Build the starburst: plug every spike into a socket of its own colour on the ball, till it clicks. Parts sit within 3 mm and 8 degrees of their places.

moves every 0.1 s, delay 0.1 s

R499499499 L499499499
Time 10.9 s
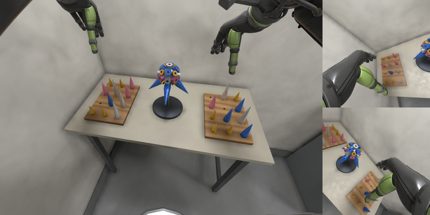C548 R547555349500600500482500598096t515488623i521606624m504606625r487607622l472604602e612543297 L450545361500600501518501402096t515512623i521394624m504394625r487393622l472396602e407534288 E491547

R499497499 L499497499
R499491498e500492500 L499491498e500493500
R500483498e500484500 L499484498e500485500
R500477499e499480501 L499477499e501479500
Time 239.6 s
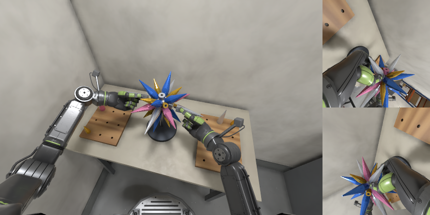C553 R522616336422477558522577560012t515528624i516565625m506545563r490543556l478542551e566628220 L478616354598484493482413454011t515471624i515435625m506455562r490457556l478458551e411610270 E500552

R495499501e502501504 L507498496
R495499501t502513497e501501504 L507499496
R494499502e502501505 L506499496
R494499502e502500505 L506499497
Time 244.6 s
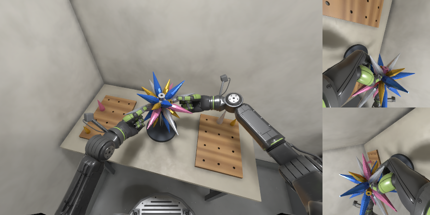C553 R518617351404477484472577557012t516527625i516563625m506545563r490543556l478542551e599605273 L483616337573484566522414455010t515469624i515434625m507455562r490457556l478458551e431628225 E500552

R510498505t501496500i501504500 L488500492t500504500i500496500
R518498507t500494499i500506500m500499503r500499502l500499501 L478499490t500504500i500496500
R530499511t499496499i498505500m500499507r500497503l501497503 L466499486t500506500m500500501r500501501l500500501e463487485
R541499516t499499499m500499508r500498506l501498505 L457499488499501503500i500499500m500501505r500502503l501502503e452481488
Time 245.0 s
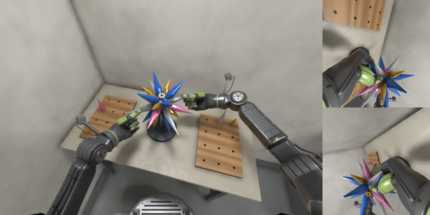C553 R525616355404477484472577557020t516522625i517568625m506544564r490542557l478541551e599605274 L476616333573484566522413455016t515474624i515430625m506455562r490457556l478458551e426626222 E500552

R549499519t499502500m500499507r500499504 L451498495498502509500m500502507r500501503l500501503e448476498
R542499509502499500500m500500505r500500503 L457498509496503516500m500502508r500502506l501502505e454477518
R524500487505498499500m500500502r500500502l500501503 L471498524495505522500t500500501m500500506r500501505l500501503
R503500468507498498500t499500500i499502500m500501502r500500502 L480498533494505525500t500502501i500498500m500500502r500500504l500500503
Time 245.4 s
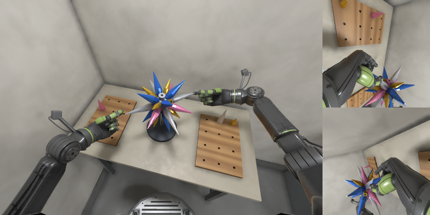C553 R544616360404478483472576559019t515522624i516570625m506543573r490540562l478539556e601600278 L458616334577501564536416459019t515477624i515429625m507457570r490459562l478460556e405617222 E500552

R484500455507498498500r500500502l500500503 L482500534493505526500m500500502r500500502l500500502
R472493452505500497500t500499500m500500501r500500502 L480502532492505527500i500499500m500500502r500500502
R466483457502503497500r500500502e522495467 L477505530492504527500
R468474473497509497500r500500502 L476508530491504526500l501500501
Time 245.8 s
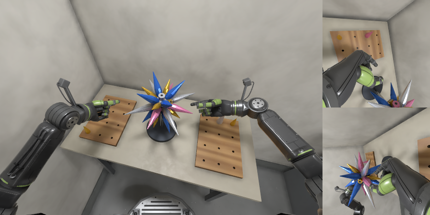C553 R534614339403484481476572565021t515522624i515572625m506543574r490540565l478539559e612601260 L447619350572543555566434464021t515479625i515427625m507457573r490459565l478461558e396608251 E500552

R477467493490515498500 L475511529491504526500r500500501
R492473501488520499500 L475513527490503526500
R506490495488523500500 L474514525490501526500
R516506486490523501500 L475513521490500524500
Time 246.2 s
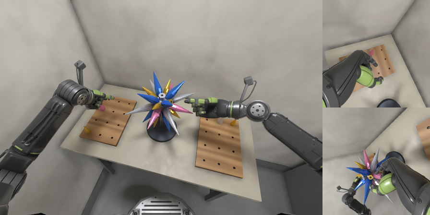C553 R529605337402486512496582557021t515522624i515572625m506543574r490540566l478539559e623590256 L434626362550575542586459470022t515479625i515427625m507457574r490459566l479461559e399602267 E500552

R520514480492521502500 L478512516491500521500
R519517479493519502500e508498467 L478511514492499519500
R516519480493519501500e495519460 L477513514491498520500
R514520482493520500500e483535454 L476515514491498521500
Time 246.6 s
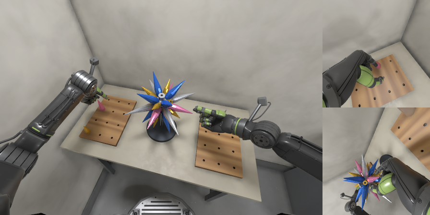C553 R536611331408487538508587548021t515522624i515572625m506543574r490540566l478539559e627586246 L424632368527591532595480474022t515479625i515427625m507457574r490459566l479461559e402598276 E500552

R506514491495515500500e475540464 L480512511493499517500
R494508499498509500500e471539482 L485508507495499512500
R491503502e479525495 L492503504497499506500
Re491510499
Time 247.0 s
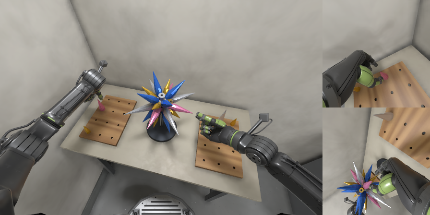C553 R537616329417490555516590541021t515522624i515572625m506543574r490540566l478539559e617603231 L415637372505598521597500478022t515479625i515427625m507457574r490459566l479461559e408595285 E500552

R499499500
hold
hold
R495499501e492508502 L500505499
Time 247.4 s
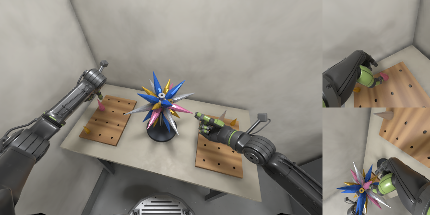C553 R537616329417490555516590541021t515522624i515572625m506543574r490540566l478539559e616603231 L415637372505598521597500478022t515479625i515427625m507457574r490459566l479461559e408595285 E500552

R488499504499500500500e482518504 L499512499
R478499508e474525511 L499521499
R469498511500499499500e469526518 L500528499
R468498512e469524520 L500531498
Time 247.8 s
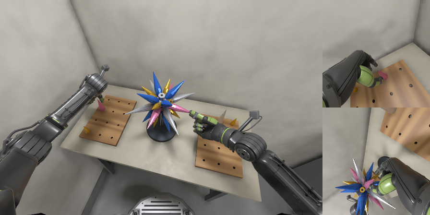C553 R530617332417490555516590540021t515522624i515572625m506543574r490540566l478539559e609610233 L415644372505598521598500478022t515479625i515427625m507457574r490459566l479461559e409597284 E500552

R472498511t500503500i500497500e468521516 L500527499t500496500i500504500
R479499507t500505500i500496500e473516511 L500520499t500494500i500505500
R485499504i500496500 L501513499i500505500
R493499501t500504500i500496500 L501506498t500495500i500505500
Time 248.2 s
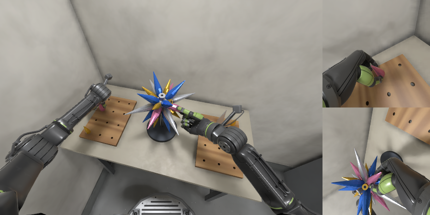C553 R519616336417491555517590540016t515525624i515569625m506543574r490540566l478539559e596619239 L415656372505598521597500478016t515475625i515431626m507457574r490459566l479461559e412600283 E500552

R498499500t500499500i500496500 Lt500495500i500505500
Ri500496500 Lt500495500i500506500
Ri500495500 Lt500496499i501504499
Rt500503500i500499500 Lt500492497i501509497m500500498r500500498l500500498
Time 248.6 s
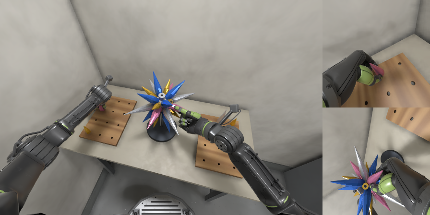C553 R518616337417491555517590540015t515524624i515565626m506543574r490540566l478539559e594620241 L415657372505598521597500478011t515472625i515434626m507457574r490459566l479461559e412600283 E500552

Rt500509498i501495498m500500499r500500499l501500499 Lt501487496i502513496m500500497r500500497
Rt501514497i502490497m500500497r500500497l501500497 L500499499m500500497l501500497
Rt501514497i502489497 Lt501486496m500500497r500500497
Ri502488497m500500497r500500497 L500495499m500500497r500500497l501499498
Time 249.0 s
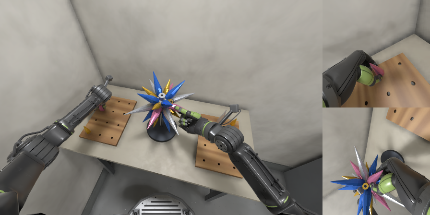C553 R518616337417491555517590540012t515527624i516565625m507543572r490540563l479539557e594620241 L415657372505598521597500478010t515471624i515435625m507457570r490460563l479461556e413601283 E500552

Ri501488497m500500497r500500497l500500498 L500486500m500500497l500500498
Rm500500497l500500498 L502476500500501498500i502513496m500500497r500500497l500500498
Rm500500497r500500497l501501498 L505468498498502491500e487489501
Rm500500497r500500497l501501498 L509467497496502484500m500500497r500499497l500499498e486487501
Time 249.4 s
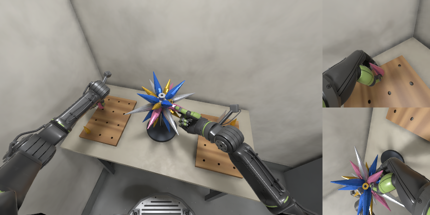C553 R518616337417491555517590540012t515527624i515564625m507544568r491540560l479540555e594620241 L417648371511597520597494476010t515471624i515435625m507456567r490460560l479460554e409598283 E500552

L512473496494503478500
Rm500500497r499501498l500500498 L515481496494504475500
L516484496494505474500m500499498r500499498l500499498
L517485495493505473500
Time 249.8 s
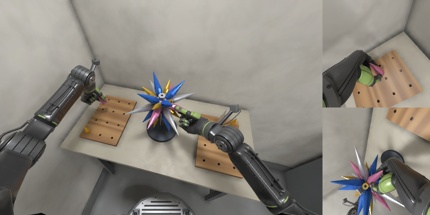C553 R518616337417491555517590540012t515527624i515564625m507544565r490540558l479540553e594620241 L423639370541590513589463474010t515471624i515435625m507456565r490459558l478459552e406595283 E500552

Rm500501498r500501499l500501499 L520484494493505473500
L525484492494504473500t501487497m500499499r499499499
L531484490494504474500
Rr500501499l500501499 L537485488493505474500
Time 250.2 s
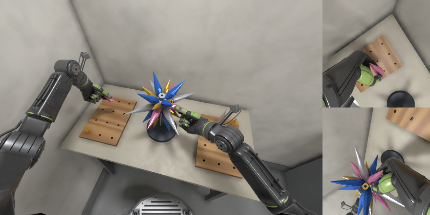C553 R518616337417491555517590540013t515527624i515564625m507545563r490541557l478541551e594620241 L434632367575566501564428473011t515471624i515435625m507455563r490458556l478458551e406595284 E500552

L543484486493505473500
L547483485494504473500
L549483484494504474500
L548484484494504475500
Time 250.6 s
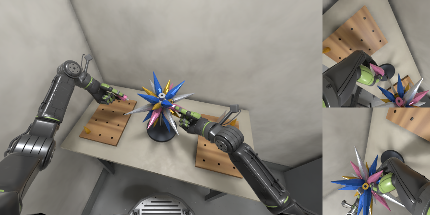C553 R518616337417491555517590540013t515527624i515564625m507545563r490542556l478542551e594620241 L458623360596526490523405478011t515471624i515435625m507455562r489457556l478458551e414601284 E500552

L544486485494504477500
L538488487495503481500e516511498
L528492490497502488500
L517496493499501495500
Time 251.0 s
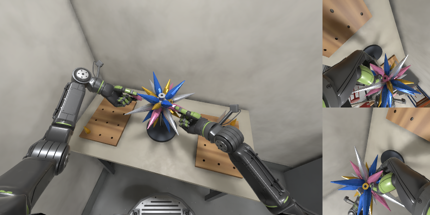C553 R518616337417491555517590540013t515527624i515564625m507545563r490542556l478542551e594620241 L473617356599499485496401484011t515471624i515435625m507455562r489457556l478458551e420605283 E500552

hold
L501499499
hold
hold
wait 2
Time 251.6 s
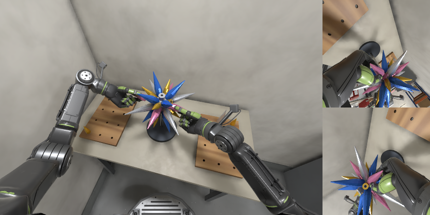C553 R518616337417491555517590540013t515527624i515564625m507545563r490542556l478542551e594620241 L476617355599497484494401484011t515471624i515435625m507455562r489457556l478458551e422607282 E500552

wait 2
L503497497500501499500
L507496494500502499500
L508497494
L507498496t502487496r500499500
L506499497
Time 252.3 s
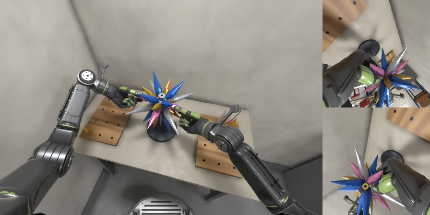C553 R518616337417491555517590540013t515527624i515564625m507545563r490542556l478542551e594620241 L479616353598496483493401485011t515471624i515435625m507455562r489457556l478458551e423608282 E500552

L507499496
L507499496
L506499497
L503499498
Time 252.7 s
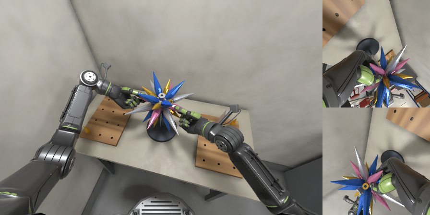C553 R518616337417491555517590540013t515527624i515564625m507545563r490542556l478542551e594620241 L482616352598496483493401485011t516471624i515435625m507455562r490457556l478458551e424609281 E500552

hold
hold
R499499500t501516495i502485495r499501500 L502499498t502483495i502516495m500500501
R497499500t503527490i505475490m500500501l500499501 L505499497t503473490i504526490m500501501r500501501l500500501
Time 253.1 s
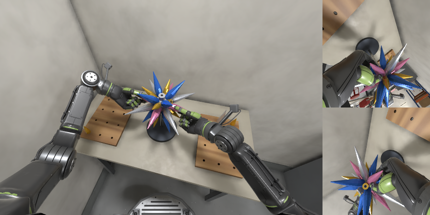C553 R518616337417491555517590540013t515527624i515564625m507545563r490542556l478542551e594620241 L482616352598496482493401485011t516471624i515435625m507455562r490457556l478458551e424609281 E500552

R494499502t504534486i506469486 L507499496t504466485i506532485
R491499503 L510499494i506532485r500500499
R489498505i502469485m500500499 L513499493t503466485i506533485r500499499l501500500
R486499506l501501499 L516499493m500499499
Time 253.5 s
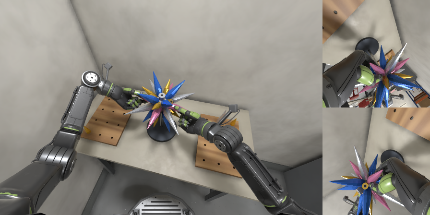C553 R517617337417491555517590540012t516527624i516563625m507545564r489543556l478541552e592621242 L483616352599496484494401484009t517470624i516435625m507456563r490457556l478458552e424609281 E500552

L516499493
hold
R492498502 L510499496
R498498500 L505499499
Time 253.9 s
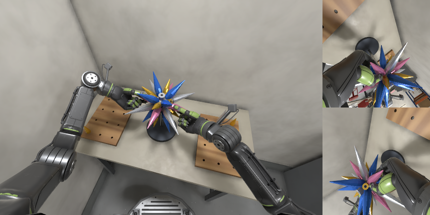C553 R517617338417491555517590540013t516526624i516562624m507545563r489543556l478542551e592621242 L483616352599497485494401484010t518470624i516435625m507455563r490457556l478458551e424610280 E500552

R499498499 L504499499
hold
hold
R500498499 L501499499
R503498498 L498499500
